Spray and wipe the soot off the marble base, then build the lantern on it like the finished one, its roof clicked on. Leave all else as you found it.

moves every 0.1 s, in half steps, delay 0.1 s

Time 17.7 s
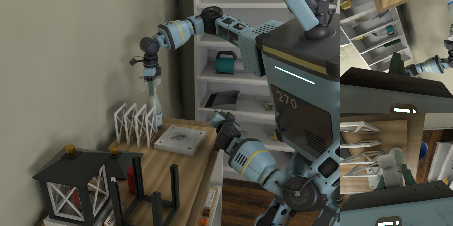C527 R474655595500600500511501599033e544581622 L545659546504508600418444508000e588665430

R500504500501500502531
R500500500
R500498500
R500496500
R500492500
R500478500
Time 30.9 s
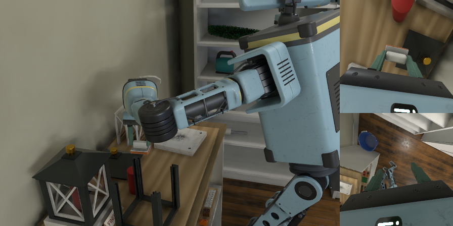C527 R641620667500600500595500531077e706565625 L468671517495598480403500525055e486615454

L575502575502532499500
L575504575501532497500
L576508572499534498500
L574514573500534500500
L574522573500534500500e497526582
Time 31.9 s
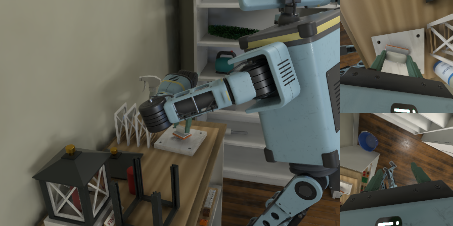C527 R641620667500600500595500531077e706565625 L506681554485598486433500574055e485629490

L501522502
L500508500
hold
hold
hold
hold
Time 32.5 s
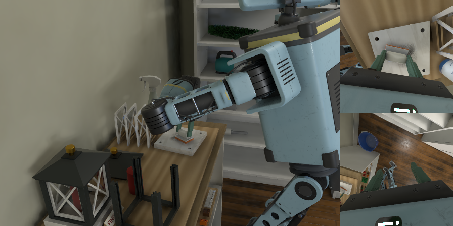C527 R641620667500600500595500531077e706565625 L506685554485598486433500574055e485631490

hold
L499498498
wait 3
L500502500
L500504500
L507506514
L523508538
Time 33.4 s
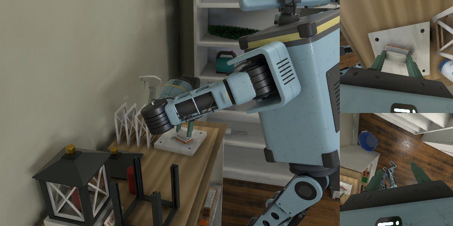C527 R641620667500600500595500531077e706565625 L506685554485598486433500574055e486631491

L522508554500502500500
L506508555
L483508545
L462508529
L448508511
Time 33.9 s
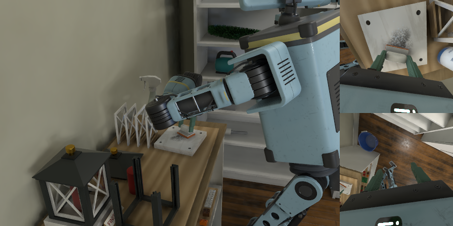C527 R641620666500600500595500531077e706565625 L507685567485598487433500574055e488632502

L443508489
L446508469
L457508452
L475508443
L495508442
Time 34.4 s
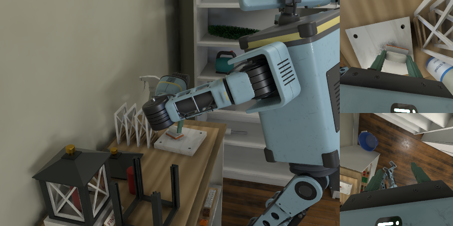C527 R641620667500600500595500531077e706565625 L494685561485598487433499574055e485630492

L516508451
L536508465
L550508486
L556508507499500498500
L552506525
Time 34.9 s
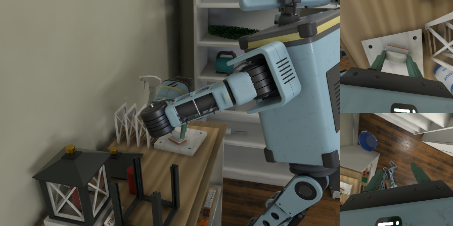C527 R641620666500600500595500531077e706565625 L502685553484598487433499574055e486632489

L543506541
L525506550
L505508554
L483508545
L464508530
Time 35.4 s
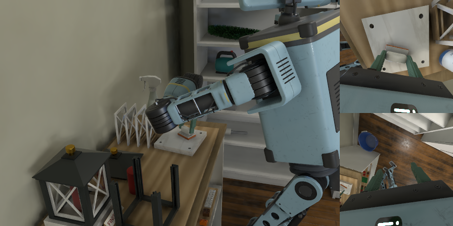C527 R641620666500600500595500531077e706565625 L509685565485598487433500574055e489635502

L450508510
L443508489
L446508469
L457508452
L475508443
